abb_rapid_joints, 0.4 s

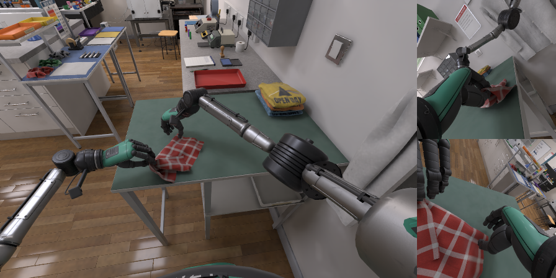R joints 57 3 -51 53 56 -58 -23, 596 59 939, 1 1 -100, 56 83 1, 36, tips 15 20 124, 21 72 125, 4 72 125, -13 73 121, -28 75 109. L joints 13 36 -16 87 116 -68 -86, 448 134 957, 14 -66 -74, -14 73 -67, 0, tips 16 -47 121, 22 -57 125, 4 -54 125, -13 -51 122, -27 -52 109. Torso joints 364. Base. Head -8 45. Camera 92 -11 1423, 68 -10 -73, -14 -99 0
T_ROB_R: MoveAbsJ [57.3,3.2,-51.4,52.7,55.8,-57.8,-23.3], vmax, fine, tool0;
T_ROB_R: g_MoveTo 36.3;
T_ROB_R: Set_thumb [15.0,20.4,124.1];
T_ROB_R: Set_index [20.9,71.8,125.3];
T_ROB_R: Set_middle [4.0,71.7,125.2];
T_ROB_R: Set_ring [-12.6,72.6,121.5];
T_ROB_R: Set_little [-27.9,75.0,109.4];
T_ROB_L: MoveAbsJ [13.4,35.7,-15.9,86.5,115.9,-68.1,-86.4], vmax, fine, tool0;
T_ROB_L: g_MoveTo 0.0;
T_ROB_L: Set_thumb [15.9,-47.5,121.0];
T_ROB_L: Set_index [22.2,-57.0,125.5];
T_ROB_L: Set_middle [4.0,-53.9,124.6];
T_ROB_L: Set_ring [-12.8,-50.7,121.9];
T_ROB_L: Set_little [-27.4,-52.4,109.5];
Set_torso [364.2];
Set_base [0.0,0.0,0.0];
Set_head [-8.0,45.0];

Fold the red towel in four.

T_ROB_R: MoveAbsJ [56.5,3.1,-51.3,51.3,56.2,-56.5,-25.2], vmax, fine, tool0;
T_ROB_R: g_MoveTo 30.2;
T_ROB_R: Set_thumb [15.2,26.4,123.9];
T_ROB_R: Set_index [20.8,67.8,125.1];
T_ROB_R: Set_middle [4.0,70.5,125.1];
T_ROB_R: Set_ring [-12.6,72.3,121.5];
T_ROB_R: Set_little [-27.9,74.0,109.4];
T_ROB_L: Set_thumb [18.0,-65.0,111.9];
T_ROB_L: Set_index [20.2,-42.1,119.7];
T_ROB_L: Set_middle [4.6,-47.4,121.2];
Set_base [0.1,0.0,0.0];
